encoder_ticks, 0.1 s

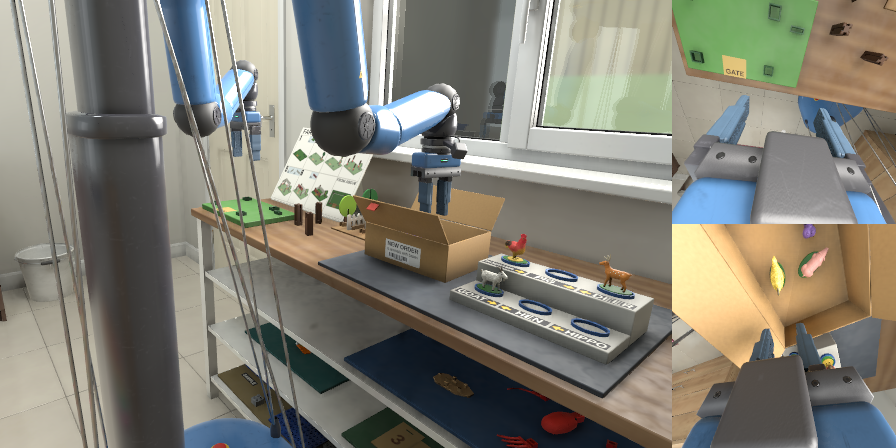R joints -11 6 97 -3 -104 -66, 464 -150 148, -1 -5 -100, 97 -23 0, 34. L joints 41 2 113 0 -115 -41, 346 450 211, 0 0 -100, 0 -100 0, 94. Torso joints 768. Base. Camera -309 -744 372, 62 74 -26, 77 -64 3
1921,2121,3148,2017,859,1294,34,2519,2073,3337,2048,738,1577,94,768,0,0,2048

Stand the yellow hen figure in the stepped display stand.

1843,2167,3056,1985,875,1401,34,2519,2072,3338,2048,737,1577,94,768,0,0,2048
